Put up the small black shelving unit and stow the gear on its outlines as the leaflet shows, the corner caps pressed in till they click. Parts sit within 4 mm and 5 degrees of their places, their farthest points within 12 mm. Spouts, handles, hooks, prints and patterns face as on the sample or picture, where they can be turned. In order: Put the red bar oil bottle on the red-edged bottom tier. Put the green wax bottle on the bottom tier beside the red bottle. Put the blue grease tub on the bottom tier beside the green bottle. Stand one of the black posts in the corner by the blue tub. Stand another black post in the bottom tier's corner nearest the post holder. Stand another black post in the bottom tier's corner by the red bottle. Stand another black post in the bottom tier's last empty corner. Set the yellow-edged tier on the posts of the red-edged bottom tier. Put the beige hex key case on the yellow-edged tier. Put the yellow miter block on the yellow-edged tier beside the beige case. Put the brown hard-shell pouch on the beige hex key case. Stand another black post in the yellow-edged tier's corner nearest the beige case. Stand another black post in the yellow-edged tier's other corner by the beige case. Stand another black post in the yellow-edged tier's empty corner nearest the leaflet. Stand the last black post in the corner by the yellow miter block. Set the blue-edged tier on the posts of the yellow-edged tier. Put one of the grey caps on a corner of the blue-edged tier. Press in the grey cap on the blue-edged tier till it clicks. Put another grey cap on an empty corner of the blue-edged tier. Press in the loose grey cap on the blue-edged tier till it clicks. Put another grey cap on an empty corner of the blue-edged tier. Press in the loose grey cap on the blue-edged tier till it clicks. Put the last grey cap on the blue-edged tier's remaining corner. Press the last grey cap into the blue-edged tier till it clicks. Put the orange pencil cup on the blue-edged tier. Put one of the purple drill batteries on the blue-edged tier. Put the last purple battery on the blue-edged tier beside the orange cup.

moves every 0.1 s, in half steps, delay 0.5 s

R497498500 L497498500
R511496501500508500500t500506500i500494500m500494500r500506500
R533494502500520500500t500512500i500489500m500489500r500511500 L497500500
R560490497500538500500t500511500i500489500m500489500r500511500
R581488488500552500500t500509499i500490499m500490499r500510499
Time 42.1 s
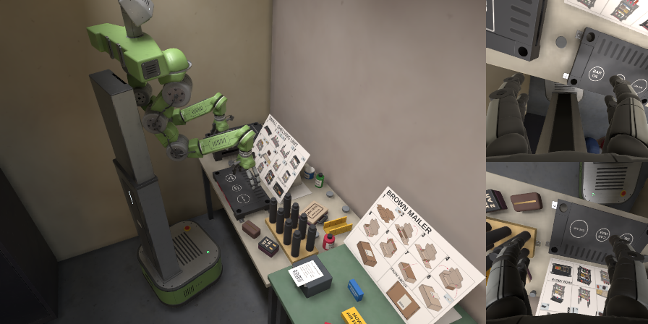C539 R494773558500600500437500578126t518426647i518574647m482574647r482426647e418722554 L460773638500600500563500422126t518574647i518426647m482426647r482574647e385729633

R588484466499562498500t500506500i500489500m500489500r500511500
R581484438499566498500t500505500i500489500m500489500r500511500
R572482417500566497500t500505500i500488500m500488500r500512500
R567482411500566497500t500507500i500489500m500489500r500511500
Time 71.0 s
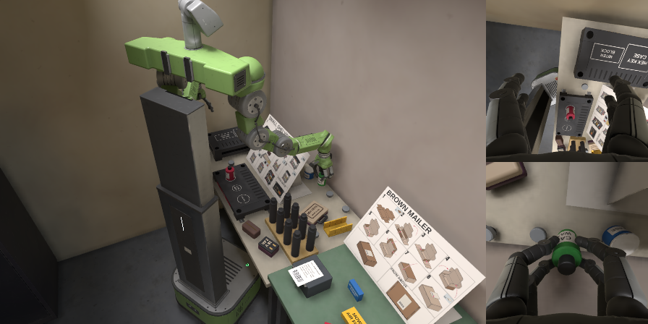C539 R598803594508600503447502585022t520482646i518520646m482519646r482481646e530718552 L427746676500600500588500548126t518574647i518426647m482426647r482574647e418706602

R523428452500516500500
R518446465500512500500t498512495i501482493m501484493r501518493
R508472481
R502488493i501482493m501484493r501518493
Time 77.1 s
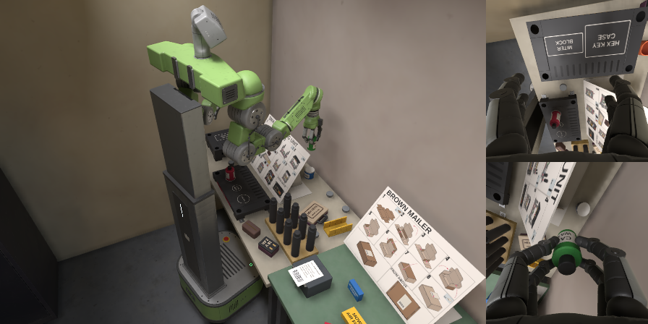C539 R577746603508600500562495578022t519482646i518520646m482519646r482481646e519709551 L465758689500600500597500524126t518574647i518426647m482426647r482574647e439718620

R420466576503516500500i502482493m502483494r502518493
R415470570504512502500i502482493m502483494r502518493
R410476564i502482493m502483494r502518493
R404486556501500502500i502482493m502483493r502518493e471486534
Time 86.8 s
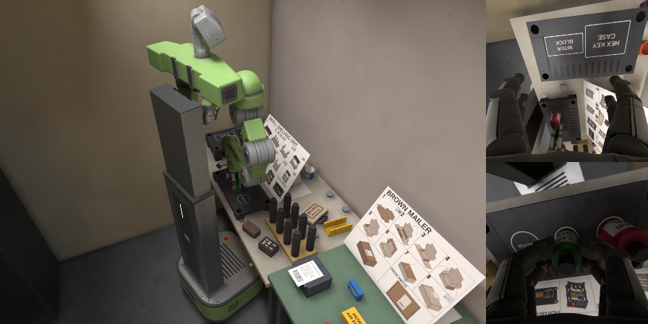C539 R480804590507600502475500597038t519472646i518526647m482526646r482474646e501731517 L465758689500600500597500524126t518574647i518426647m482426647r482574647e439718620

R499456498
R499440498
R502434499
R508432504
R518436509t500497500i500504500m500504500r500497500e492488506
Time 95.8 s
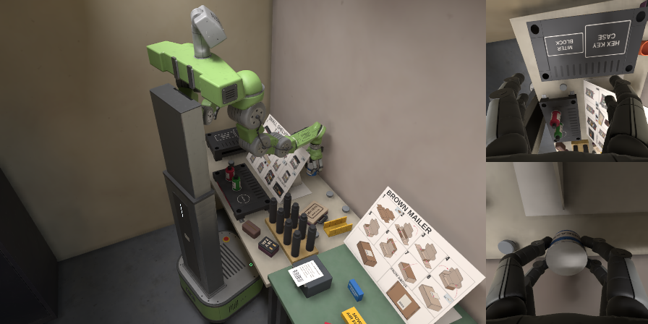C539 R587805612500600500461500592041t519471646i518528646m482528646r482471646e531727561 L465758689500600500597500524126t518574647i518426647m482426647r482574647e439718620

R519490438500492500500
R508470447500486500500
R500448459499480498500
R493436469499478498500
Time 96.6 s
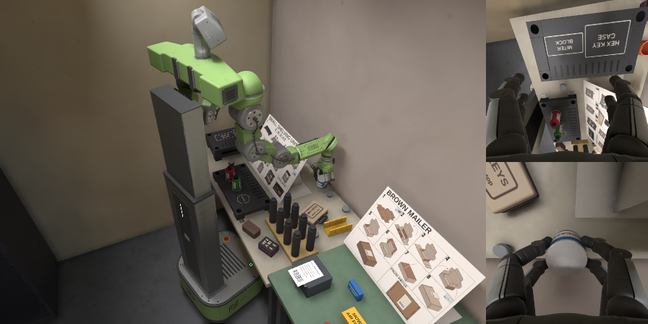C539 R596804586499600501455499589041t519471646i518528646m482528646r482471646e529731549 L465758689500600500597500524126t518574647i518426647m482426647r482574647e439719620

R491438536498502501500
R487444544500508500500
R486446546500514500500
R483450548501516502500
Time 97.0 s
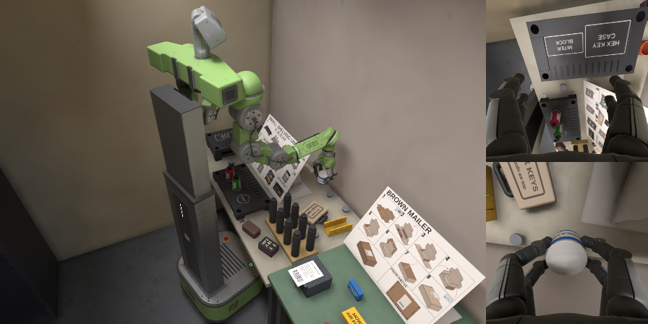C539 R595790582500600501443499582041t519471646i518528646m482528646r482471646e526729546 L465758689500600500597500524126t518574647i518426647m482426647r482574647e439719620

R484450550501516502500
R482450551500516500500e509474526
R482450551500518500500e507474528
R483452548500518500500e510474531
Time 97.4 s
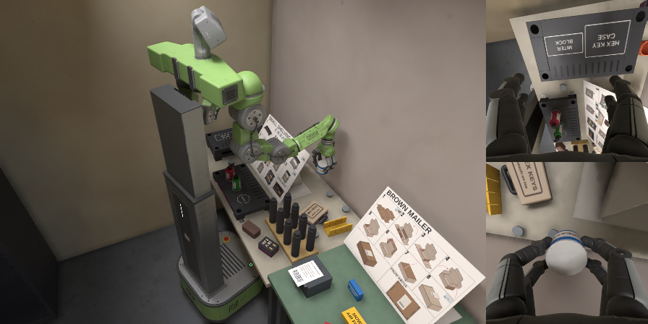C539 R594778588500600500443500582041t519471646i518528646m482528646r482471646e528724549 L466758689500600500597500524126t518574647i518426647m482426647r482574647e439719620

R484450550501518502500e510468531
R483450548501516502500
R483450548500516500500
R483452548500516500500
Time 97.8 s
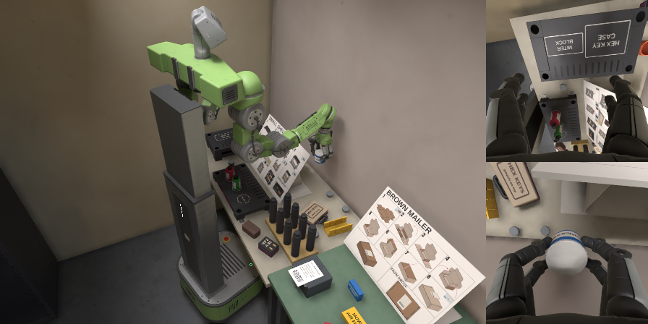C539 R591768599500600500453500588041t519471646i518528646m482528646r482471646e529719554 L465758689500600500597500524126t518574647i518426647m482426647r482574647e439719620

R481450549500516500500
R472454544501510502500
R460458536
R447466523502492499500
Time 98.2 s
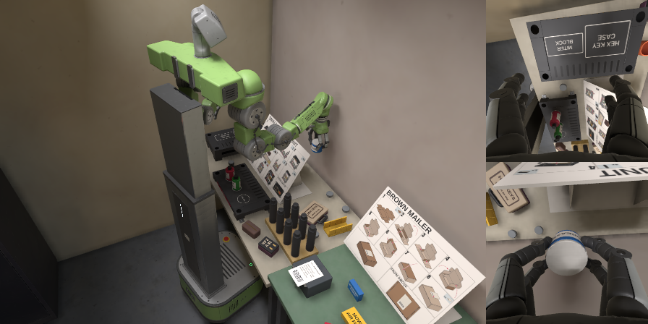C539 R587758609500600500464500593041t519471646i518528646m482528646r482471646e530713560 L465758689500600500597500524126t518574647i518426647m482426647r482574647e439718620

R437472515502486499500
R431482510500484500500
R430488509500484503500
R431496508500484503500
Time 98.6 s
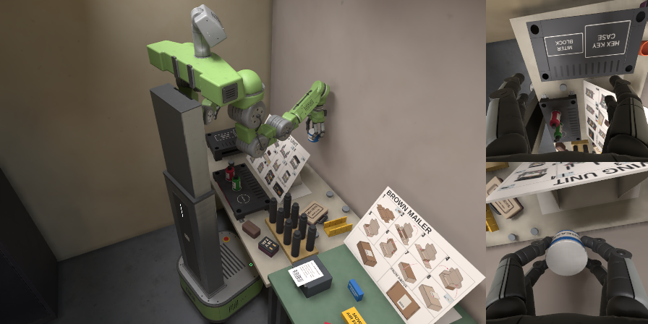C539 R583749620500600500474500597041t519471646i518528646m482528646r482471646e531705566 L465758689500600500597500524126t518574647i518426647m482426647r482574647e439718620

R431500508500486500500i501481494m501482495r501520494
R430502509500486500500
R428502507500486500500i501481494m501482495r501520494
R427504506501486502500t499513496i501481494m501482495r501520494
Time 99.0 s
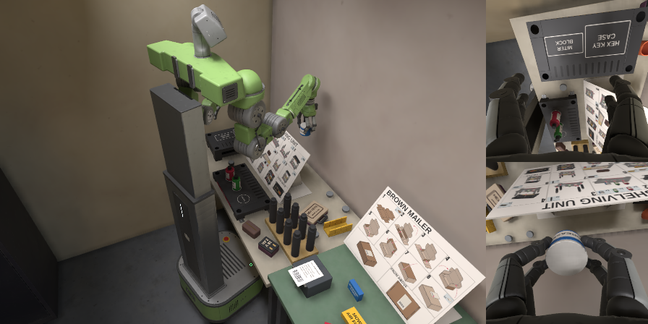C539 R572743624500600501467500594041t519471646i518528646m482528646r482471646e525702566 L465758689500600500597500524126t518574647i518426647m482426647r482574647e439718620

R431508505501488502500i501481494m501482495r501520494
R442516502500492503500i501481494m501482495r501520494
R455522499498494501500i501481494m501482495r501520494
R473516496i501481494m501482495r501520494
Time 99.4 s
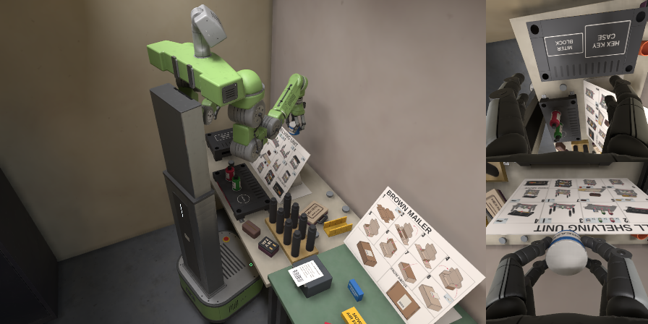C539 R557743627500600500457500590041t519471646i518528646m482528646r482471646e517703564 L465758689500600500597500524126t518574647i518426647m482426647r482574647e439718620

Ri501481494m501482495r501520494
Ri501481494m501482495r501520494
Ri501481494m501482495r501520494
Ri501481494m501482495r501520494
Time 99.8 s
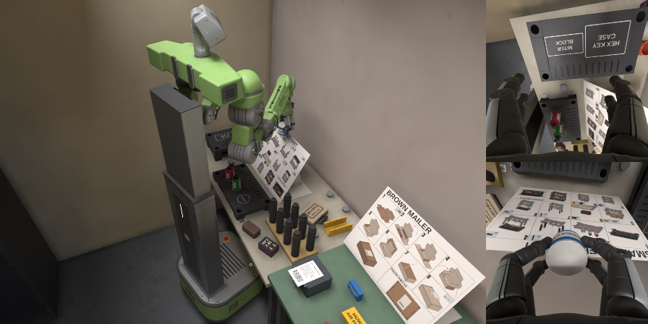C539 R543746628500600501450499586041t518471646i518528646m482528646r482471646e511705561 L465758689500600500597500524126t518574647i518426647m482426647r482574647e439718620

Ri501481494m501482495r501520494
Ri501481494m501482495r501520494 B497500500
Ri501481494m501482495r501520494 B490499500
Ri501481494m501482495r501520494 B478497500
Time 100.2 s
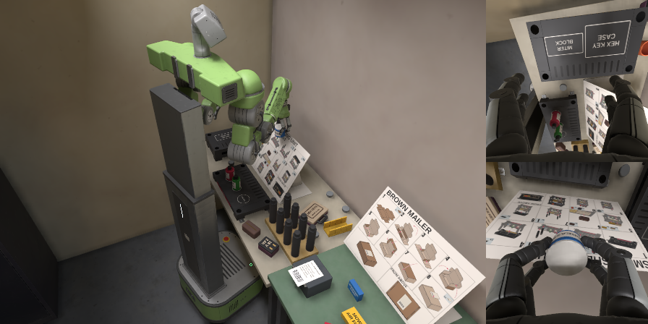C539 R540748628500600500449500586041t518471646i518528646m482528646r482471646e510706560 L465758689500600500597500524126t518574647i518426647m482426647r482574647e439718620

Ri501481494m501482495r501520494 B465495500
Ri501481494m501482495r501520494 B454493500
Ri501481494m501482495r501520494 B445492499
Ri501481494m501482495r501520494 B438491499
Ri501481494m501482495r501520494 B433491499
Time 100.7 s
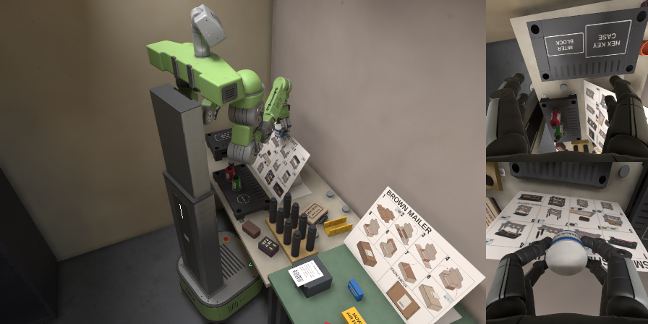C539 R540748628499600500449500586041t518471646i518528646m482528646r482471646e509706559 L465759688500600500597500524126t518574647i518426647m482426647r482574647e438718619

Ri501481494m501482495r501520494 B432490500
Ri501481494m501482495r501520494 B432490500
Ri501481494m501482495r501520494 B435491500
Ri501481494m501482495r501520494 B440492499
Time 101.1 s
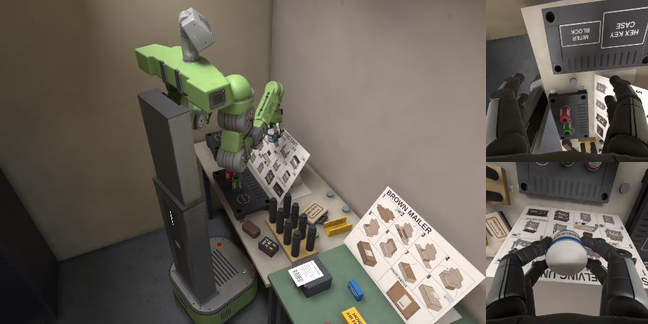C539 R527748614500600500449500586041t518471646i518528646m482528646r482471646e497706545 L453758675500600500597500524126t518574647i518426647m482426647r482574647e426718605

Ri501481494m501482495r501520494 B447493499
Ri501481494m501482495r501520494 B456493499
Ri501481494m501482495r501520494 B466495500
Ri501481494m501482495r501520494 B478497500
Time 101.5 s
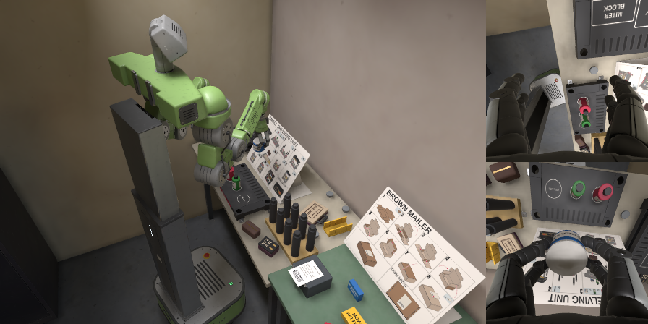C539 R508748593500600500449500586041t518471646i518528646m482528646r482471646e478706525 L434758654500600500597500524126t518574647i518426647m482426647r482574647e407718585

Ri501481495m501482496r501520495 B490499500
Ri501481495m501482496r501520495
Ri501481494m501482495r501520494
Ri501480494m501481494r501519494
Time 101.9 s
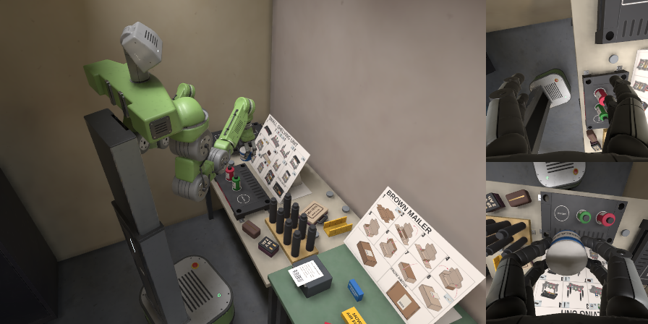C539 R493747576500600500449500586041t518471646i518528646m482528646r482471646e463706509 L418758637500600500597500524126t518574647i518426647m482426647r482574647e392718569

Ri501480494m501481494r501519494
Ri501480495m501481495r501519495
Ri501481495m501482495r501519495
Ri501481494m501482495r501519494
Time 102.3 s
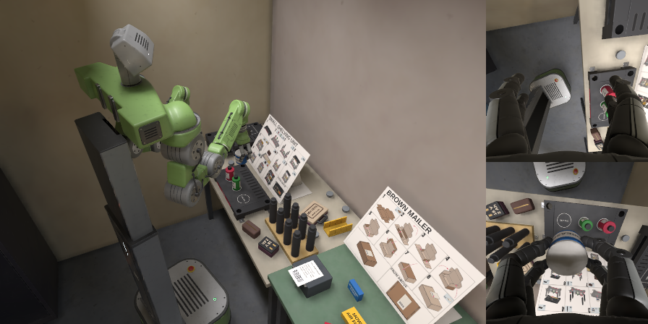C539 R489747572500600500449500586041t518472646i518528646m482529646r482472646e459706505 L414758633500600500597500524126t518574647i518426647m482426647r482574647e388718565

Ri501480494m501482495r501519494
Ri501480494m501481495r501519495
Ri501481494m501481494r501519494
R497504497i501481494m501482494r501519494
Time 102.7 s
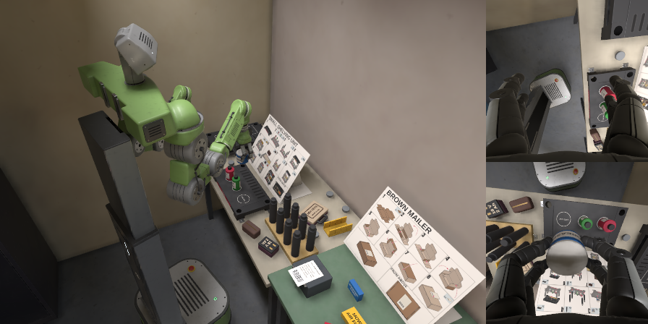C539 R490748573500600500449500586041t518472646i518528646m482528646r482472646e459706505 L415758634500600500597500524126t518574647i518426647m482426647r482574647e388718565

R495520494i501481494m501482494r501519494
R495538491500502500500i501481494m501482495r501519494
R498554491i501481494m501482495r501519494
R501562494500504500500i501481494m501482495r501519494
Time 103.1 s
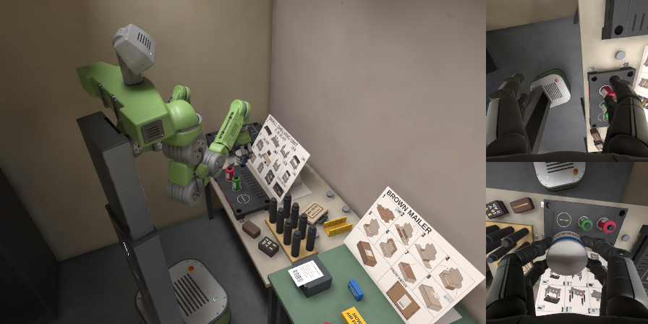C539 R489748572500600500449500586041t518472646i518528646m482528646r482472646e459706505 L415758634500600500597500524126t518574647i518426647m482426647r482574647e388718565

R501566494i501481494m501482495r501519494
R501564494502504499500i501481494m501482495r501519494
R499562493502504499500i501481494m501482495r501519494
R498562491500504500500i501481494m501482495r501519494
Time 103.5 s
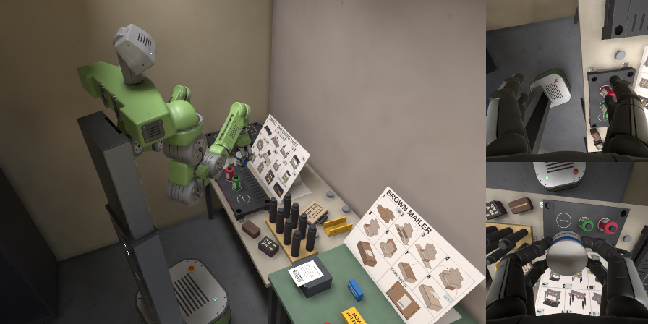C539 R489752572500600500449500586041t518472646i518528646m482528646r482472646e458709504 L415758633500600500597500524126t518574647i518426647m482426647r482574647e388718565

R498564491500504500500i501481494m501482495r501519494
R499564493i501481494m501482495r501519494
R501562494502502499500i501481494m501482495r501519494
R501562494502504499500i501481494m501482495r501519494
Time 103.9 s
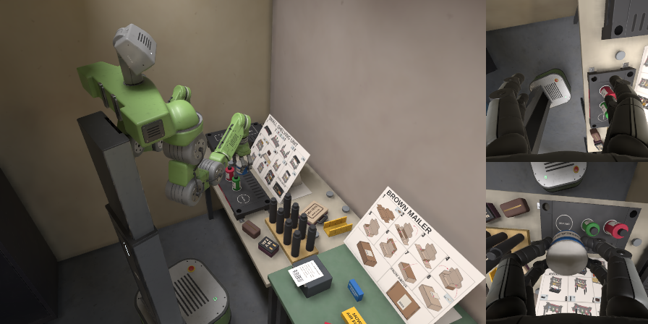C539 R489766571499600500451500587041t518472646i518528646m482528646r482472646e457716502 L415758634500600500597500524126t518574647i518426647m482426647r482574647e388718565

R499564493500504500500i501481494m501482495r501519494
R498564491500504500500i501481494m501482495r501519494
R499562493i501481494m501482495r501519494
R499558493502502499500i501481494m501482495r501519494
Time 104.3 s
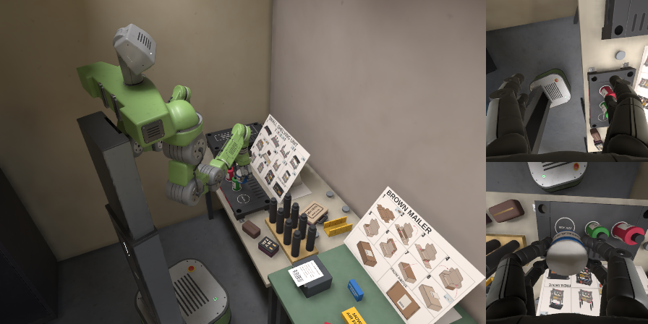C539 R489779570499600499454500589041t518472646i518528646m482528646r482472646e457721500 L415758633500600500597500524126t518574647i518426647m482426647r482574647e388718565

R501552494i501481494m501482495r501519494
R499540496500502500500i501481494m501482495r501519494
R499524496i501481494m501482495r501519494
R499512498i501481494m501482495r501519494
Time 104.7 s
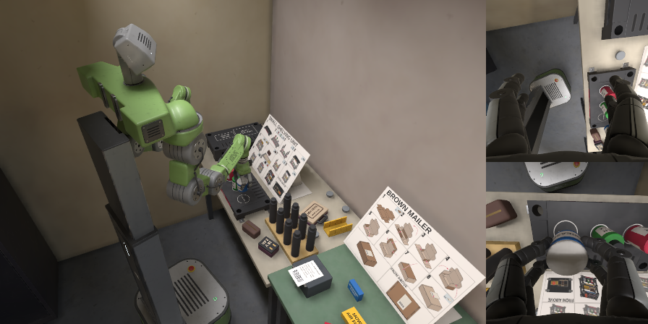C539 R489793569499600499456501590041t518472646i518528646m482528646r482472646e457726500 L415758634500600500597500524126t518574647i518426647m482426647r482574647e388718565

R499506498i501481494m501482495r501519494
Ri501481494m501482495r501519494
Ri501481494m501482495r501519494
Ri501481494m501482495r501519494
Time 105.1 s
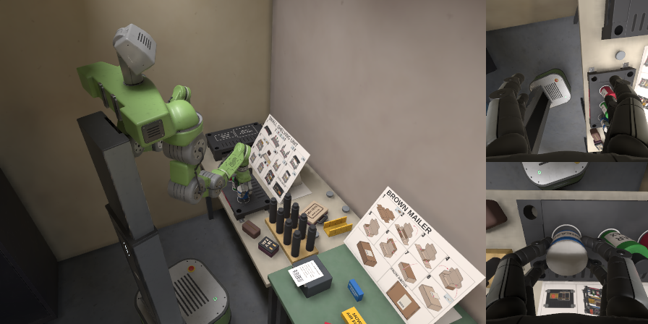C539 R489804568500600499457501590041t518472646i518528646m482528646r482472646e457729500 L415758633500600500597500524126t518574647i518426647m482426647r482574647e388718565

Ri501481494m501482495r501519494
Ri501481494m501482495r501519494
R500502497503502500500i501481494m501482495r501519494
R499508496i501481494m501482495r501519494
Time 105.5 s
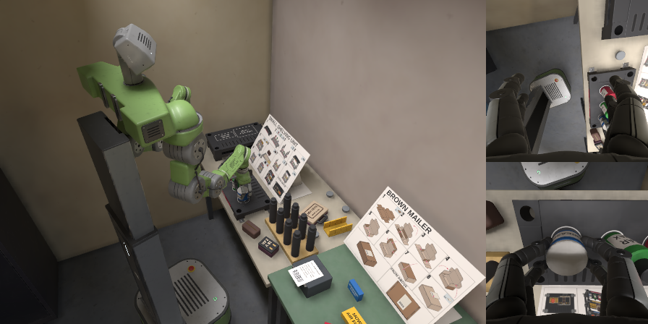C539 R489806569500600499457501590041t518472646i518528646m482528646r482472646e457730500 L415758633500600500597500524126t518574647i518426647m482426647r482574647e388718565

R501512494503504500500i501481494m501482495r501519494
R500510497i501481494m501482495r501519494
R502508499t500507499i501489498m501490498r501511498
Rt500501500i500499500m500499500r500501500
Rt500499500i500501500m500501500r500499500
Rt500499500i500501500m500501500r500499500
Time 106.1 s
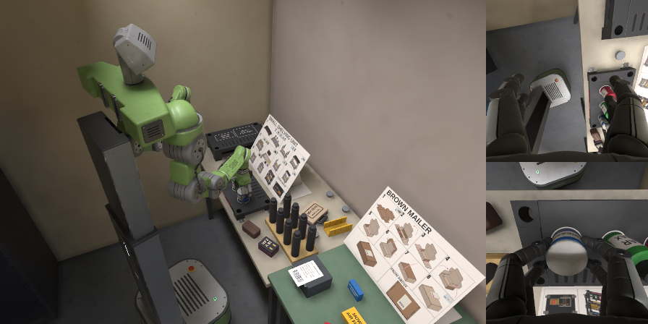C539 R489808568499600500458500591041t518472646i518528646m482528646r482472646e457730500 L415758634500600500597500524126t518574647i518426647m482426647r482574647e388718565

Rt500498500i500501500m500501500r500498500
Rt500497500i500502500m500502500r500498500
Rt500491500i500509500m500508500r500491500
Rm500509500
Rt500495500m500506500r500494500
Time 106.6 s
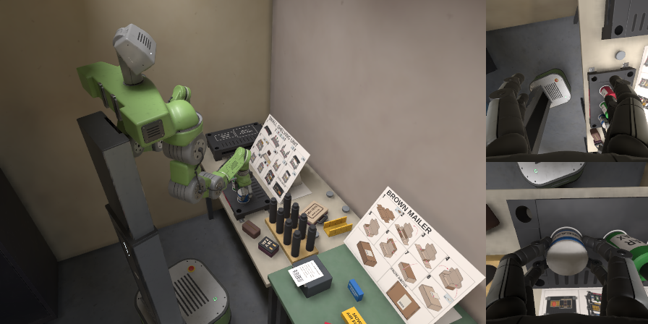C539 R489809568499600501459499591044t519470646i518530647m482531646r482470646e457730500 L415758633500600500597500524126t518574647i518426647m482426647r482574647e388718565

hold
hold
hold
R499476498
R499450496
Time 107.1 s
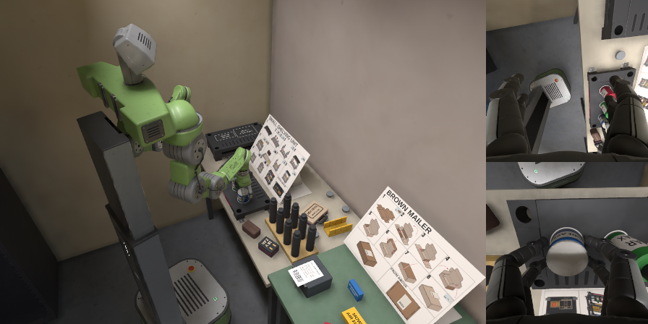C539 R489809568499600501459499591059t519462646i518537647m482537647r482463646e457731500 L415758633500600500597500524126t518574647i518426647m482426647r482574647e388718565

R503418495500494500500
R510402487500486500500t500503500i500497500m500497500r500503500e500484490
R525400474500468500500t500508500i500492500m500492500r500508500
R541412458499452498500t500512500i500488500m500488500r500512500
R552434450499440498500t500501500i500498500m500498500r500502500
